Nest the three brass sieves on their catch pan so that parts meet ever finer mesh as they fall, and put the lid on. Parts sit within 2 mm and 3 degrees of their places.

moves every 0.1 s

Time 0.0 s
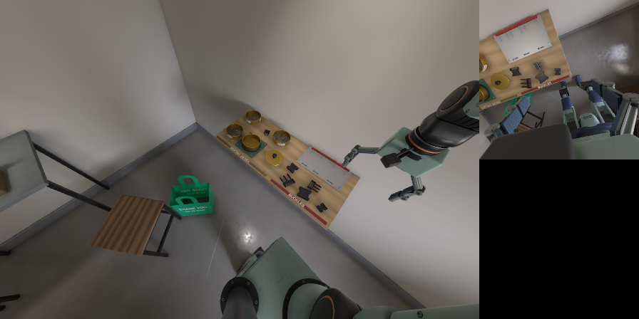C557 R599613303500600500563500422138e555499242

hold
B500501500
B501504502
B501508504
B502512505
B502515506
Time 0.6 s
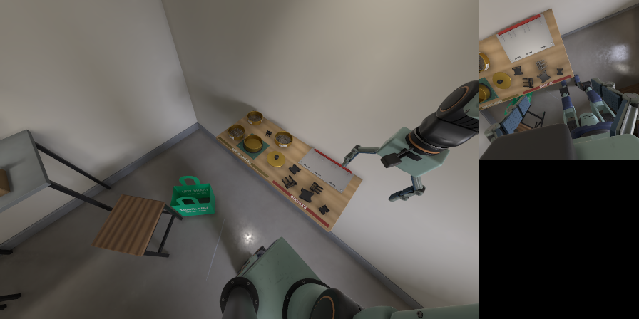C557 R599613304500600500563500422138e555499242

B503519508
B503522510
B504525512
B505528513
B505531513
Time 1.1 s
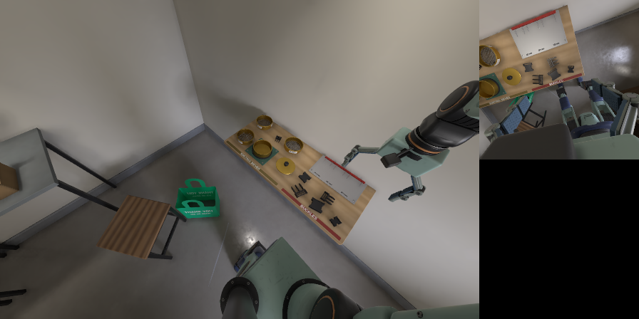C557 R599613304500600500563500422138e554499244

B505533514
B505535515
B505536516
B505537516
B505537517
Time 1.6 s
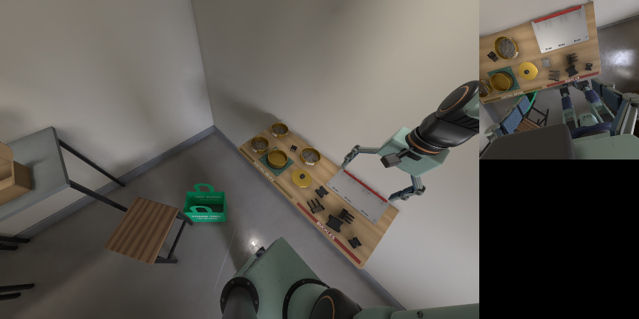C557 R599613303500600500563500422138e555499242

B506538517
B506538516
B505538516
B505536516
B505535516
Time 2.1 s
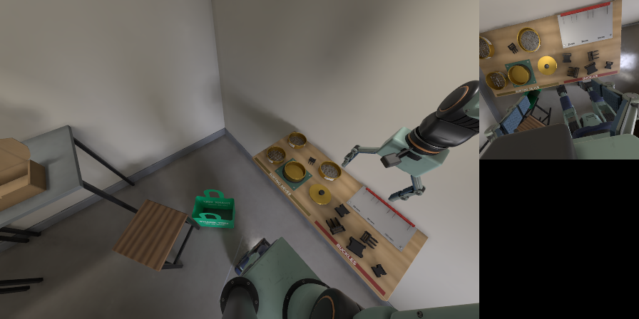C557 R599613303500600499563500422138e554499244

B505533515
B505532514
B505529513
B504526512
B503523510
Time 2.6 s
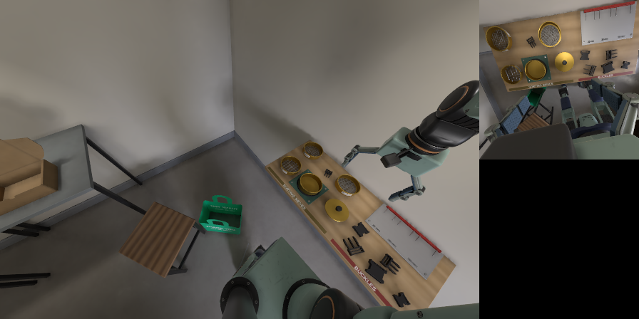C557 R599613303500600499563500422138e555499242

B503520509
B503517507
B502513506
B501509504
B501506502
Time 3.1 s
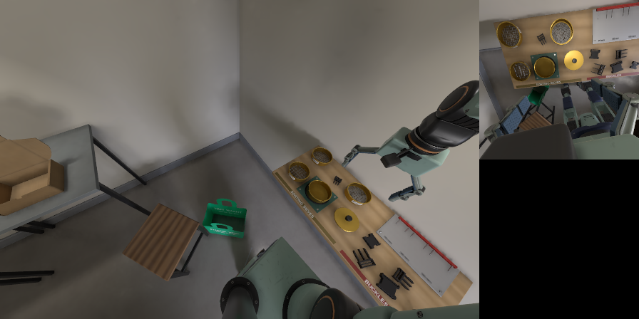C557 R599613303500600499563500422138e556499242

hold
hold
hold
hold
hold
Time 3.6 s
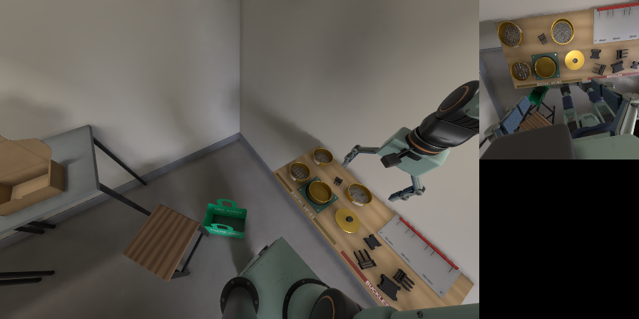C557 R599613303500600500563500422138e555499242

R500502500500500500488
R502505501
R508513503
R516521505500501500500
R525529508
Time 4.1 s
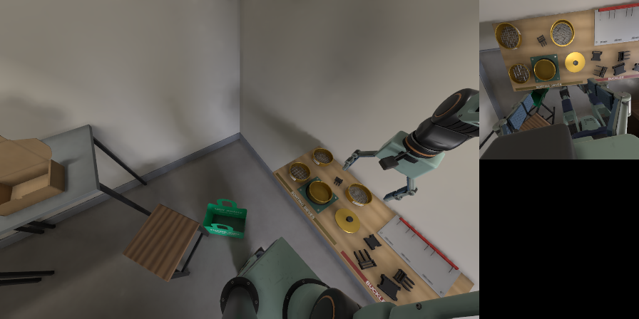C557 R602617304500600500563500422126e559501246

R532535510
R535537511
R536539511500501499500
R536538511501501499500
R535538512501501499500
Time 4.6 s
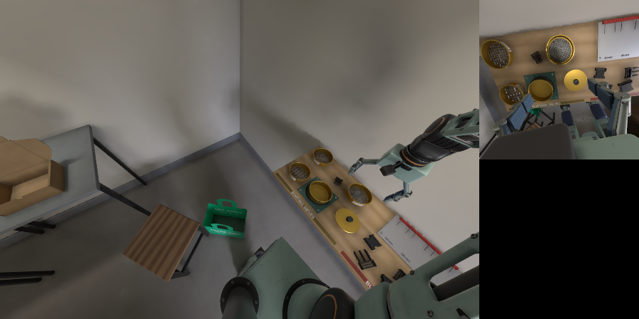C557 R622639310499600499562500421126e576512262

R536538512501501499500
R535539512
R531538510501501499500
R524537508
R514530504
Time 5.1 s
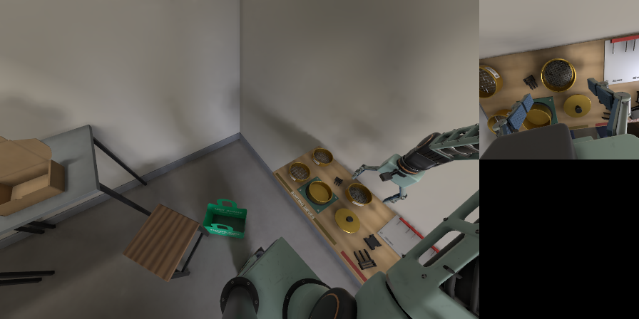C557 R639660316499600499560500420126e592530273

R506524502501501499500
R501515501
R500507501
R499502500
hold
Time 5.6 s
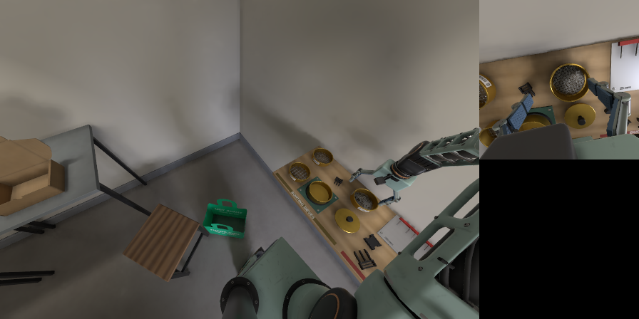C557 R640667316500600500560500420126e595534275

R500500500
hold
R501501499
R505504491
R510509483
R509518484
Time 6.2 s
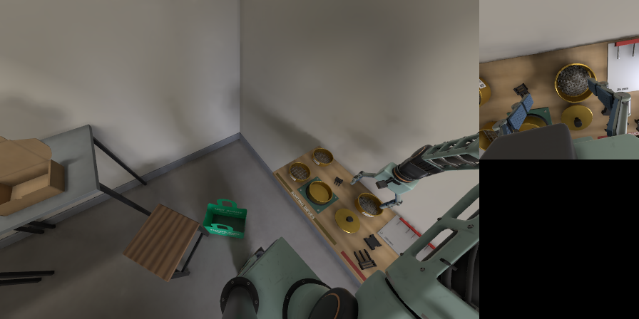C557 R642668314500600500560500420126e597535274

R505525492
R502521498
R500512499
R499509501
hold
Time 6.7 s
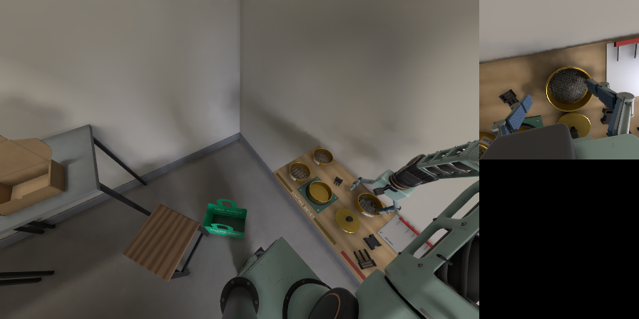C557 R645676310502600499559499419128e600539276

R498507502501499502500
R497506502501499502507
hold
R498506501
R498504501
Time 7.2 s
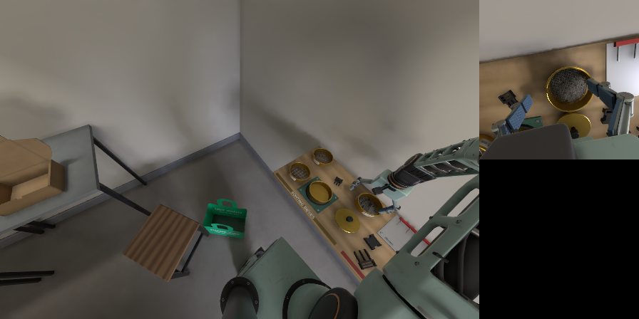C557 R644677310503600498559497419128e599540277

R498497501
R498489501
R501487498
R504488495
R505494491
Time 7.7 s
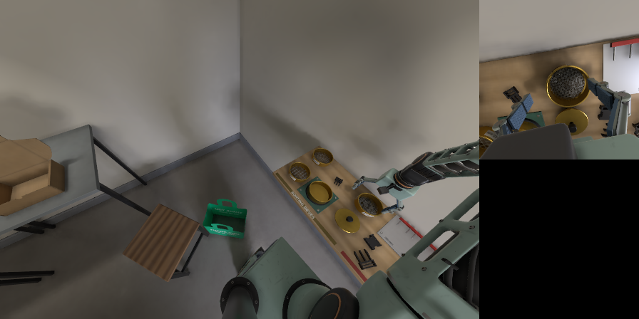C557 R644672309500600500560499420126e599536273

R506500488
R505507490
R503513494
R502514498
R500511500
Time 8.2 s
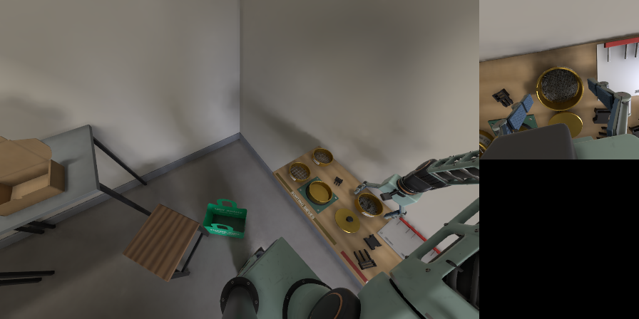C557 R646676305500600500560500420126e602538272

R500507500
R500504500
hold
hold
hold
R500500500500500500467
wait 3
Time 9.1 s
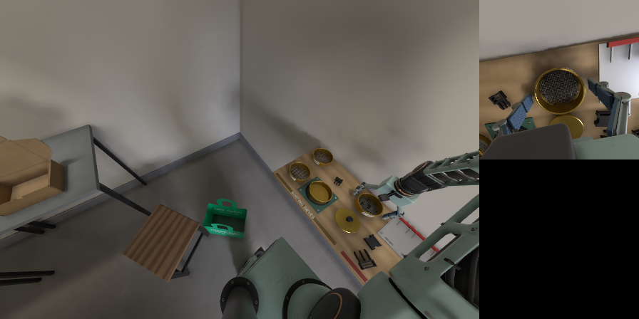C557 R646678305500600500560500420126e602540272

hold
hold
hold
hold
R500499501
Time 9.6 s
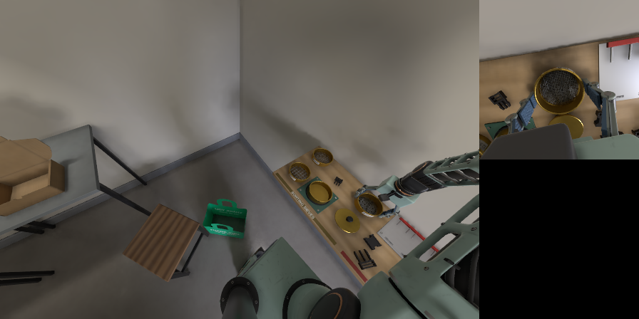C557 R646678305500600500560500420103e602540272

R500495501
R498490501
R494485501500501500500
R484482504
R470481508500502500500
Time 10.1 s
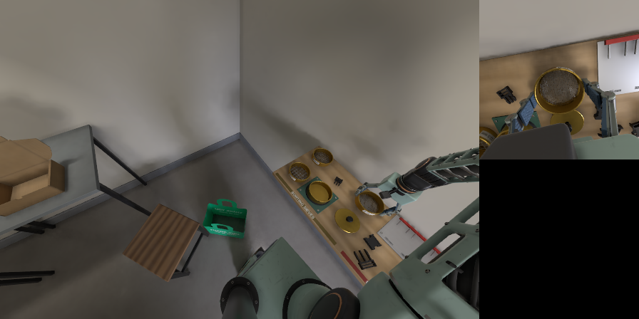C557 R643672306500600500559500419103e598535272

R458481512
R452481514500502501500
R451483514
R450486514500502501500
R449490514
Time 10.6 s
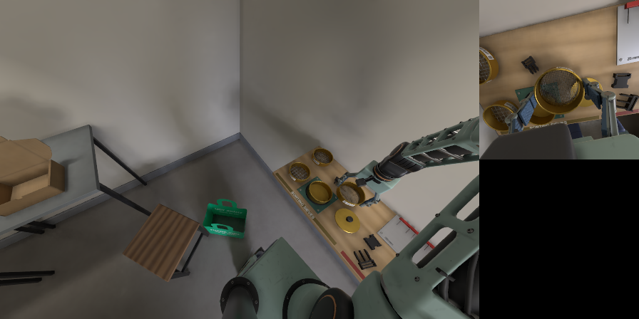C557 R618663314500600500556500417103e582523274

R449495514500501501500
R454499513500502501500
R462502511
R473504508500501500500
R487506504500501501500
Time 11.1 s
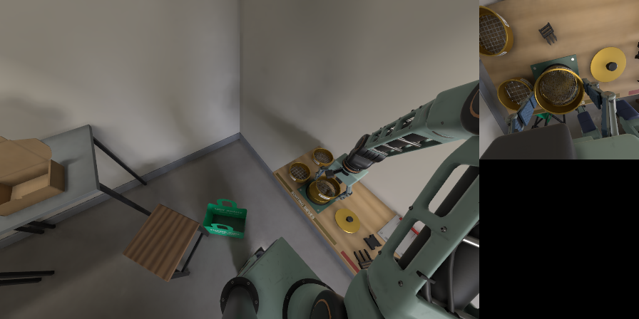C557 R596662320501600500554500416103e569520278

R496506501500501501500
R500504501
R500502501
hold
hold
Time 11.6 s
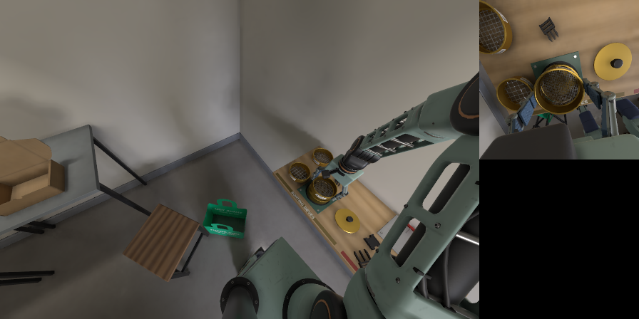C557 R595665320500600500553500415103e570521280

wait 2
R500501499
R501504498
R501505499
R500505500
R500505500
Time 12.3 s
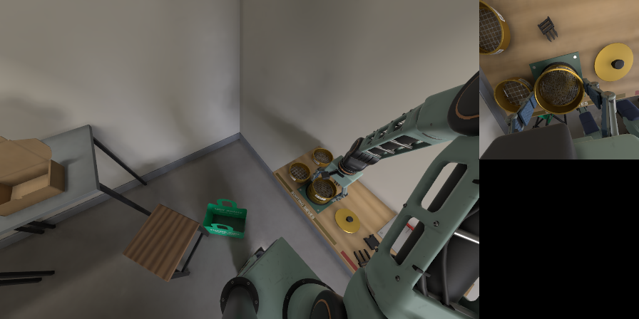C557 R595666320500600500553500415103e570522280

R500505500
R500505500
R500505500
R500505500
hold
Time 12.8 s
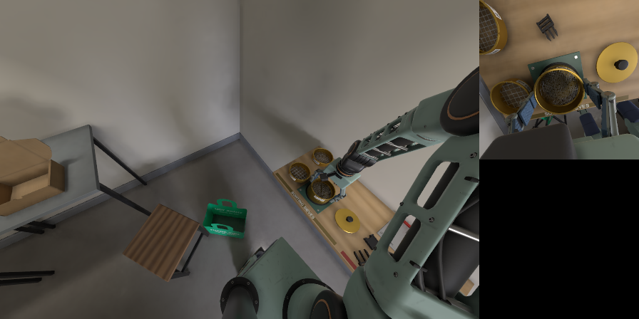C557 R595670320500600500553500415103e571524282

hold
R500502500500500500523
hold
hold
R500500499
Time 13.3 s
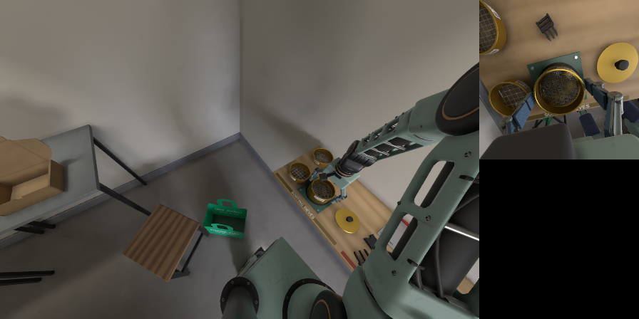C557 R595670320500600500553500415121e571525283

hold
hold
R500499500
R500495500
R500489501
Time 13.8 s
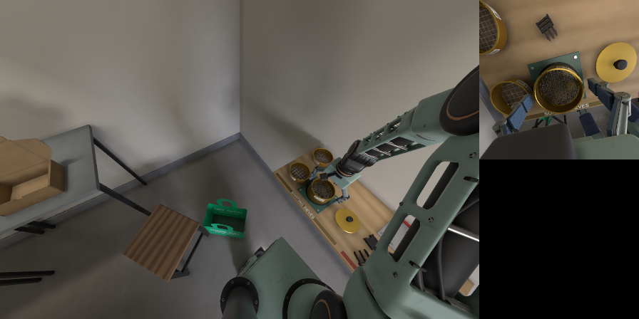C557 R595668320500600500553500415126e571524282

R501484504
R503482510500501500500
R508485522
R513489534500501500500
R516495543500501500500
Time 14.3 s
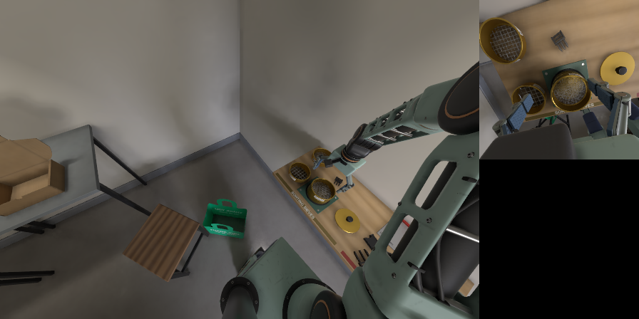C557 R599661332500600500552500414126e570523282

R517498548
R517502549500501500500
R517504549
R517506549501501499500
R516507546
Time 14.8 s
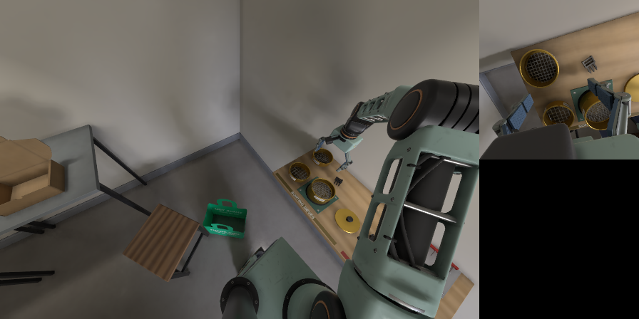C557 R609662358500600499550499413126e573540294

R514508541502501500500
R512509533
R508508520501501500500
R503506509501501499500
R501503502
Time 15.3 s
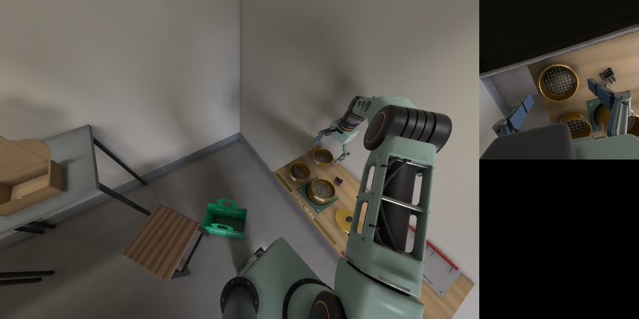C557 R613666370500600500549500413126e577556301

R500501500
hold
hold
hold
R500506501
R500513501
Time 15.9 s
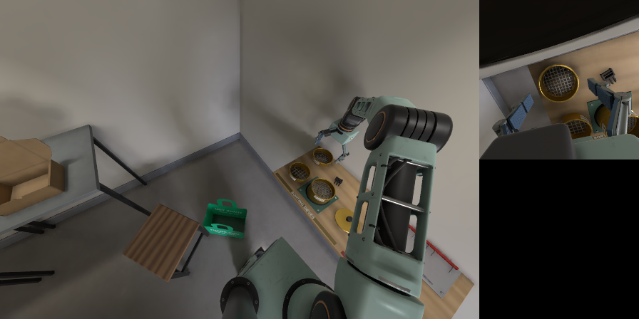C557 R613667371501600500549500413126e577556302

R500519501500500501500
R500521501
R501518500
R500514500
R500508500
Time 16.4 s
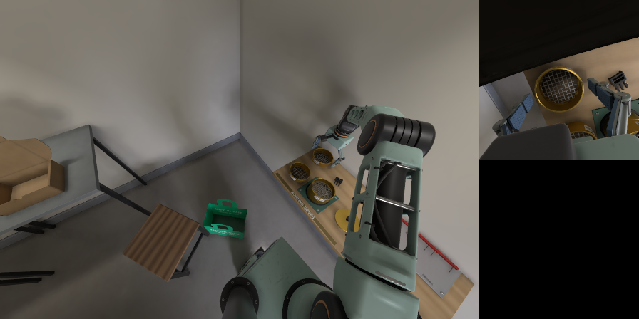C557 R613677371500600500549500413126e578563303

R500505500
hold
hold
hold
R500500500500500500467
hold
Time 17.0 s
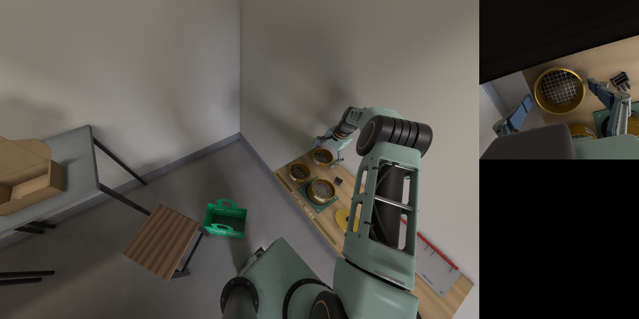C557 R613678371500600500549501413126e578564303

hold
hold
hold
hold
R500496500
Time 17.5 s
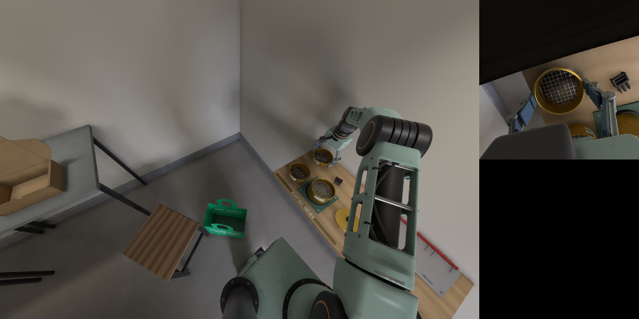C557 R613678371500600500549500413103e578564303

R499489500
R499479498500499500500
R498470494499496500500
R495465485499494500500
R490464472500494500500
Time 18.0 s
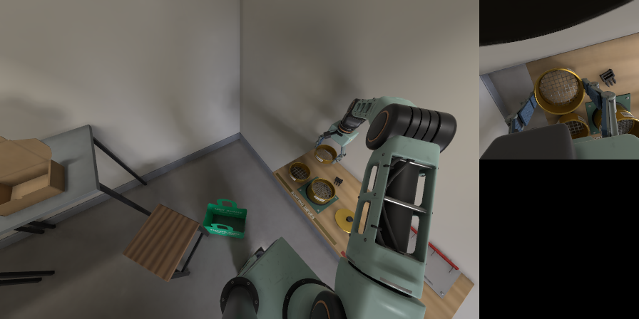C557 R612666367500600500553500415103e576553300

R486468460500494500500
R483475453499493500500
R482486452498493500500
R482495451498493501500
R483499451499494501500
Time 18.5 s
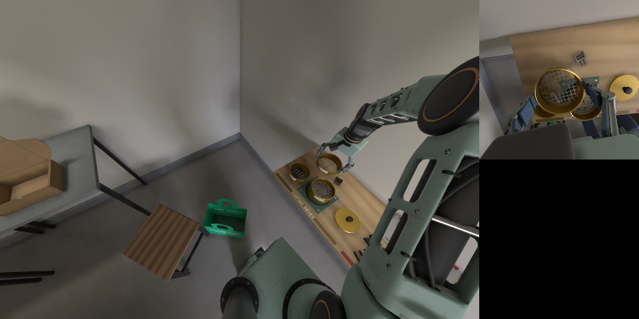C557 R603655343501600501564500423103e571527285

R483500450499494500500
R484501456499493500500
R487503464499493501500
R491504475499494501500
R495505487499494500500
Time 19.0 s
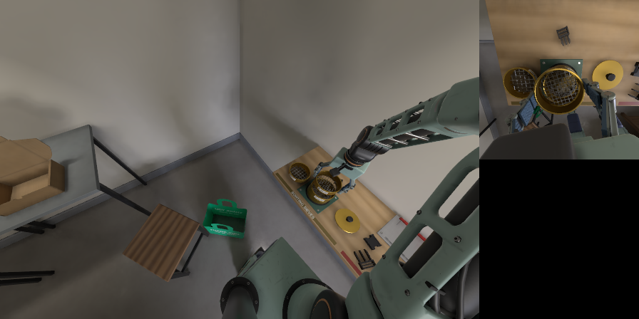C557 R595656322500600501573500431103e569517274

R498504495499495500500
R500502499
R501501500
hold
hold
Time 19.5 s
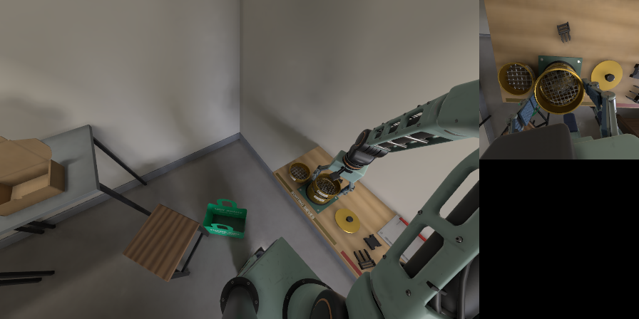C557 R595658320500600500576500435103e570517275

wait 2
R500501500
R501504499
R501505499
R500505500
R499505500
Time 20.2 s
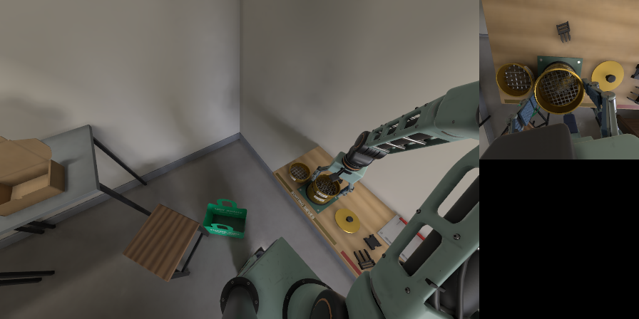C557 R595660320500600500576500435103e570518276

R500506500
R500505500
R500505500
R500505500
hold
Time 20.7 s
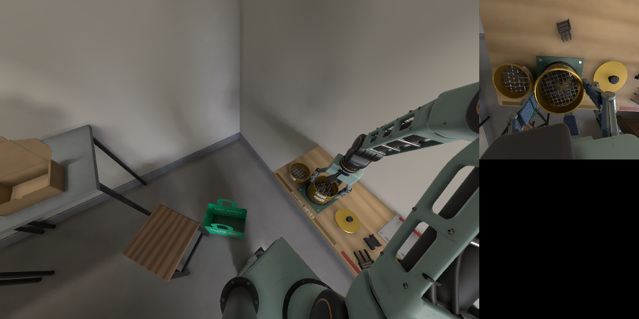C557 R595663320500600500576500435103e571520277

hold
hold
hold
R500502500500500499523
hold
hold
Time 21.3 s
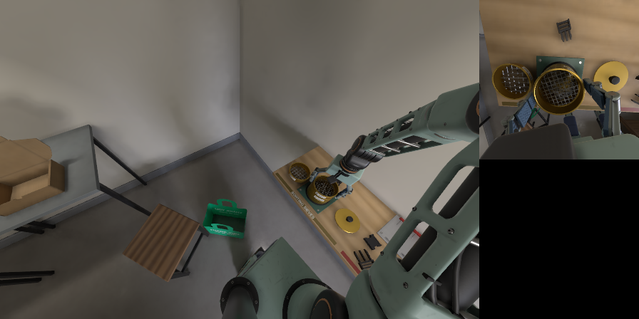C557 R595663320500600500576500435116e572520277

R500500500
hold
hold
R500495500
R500487500
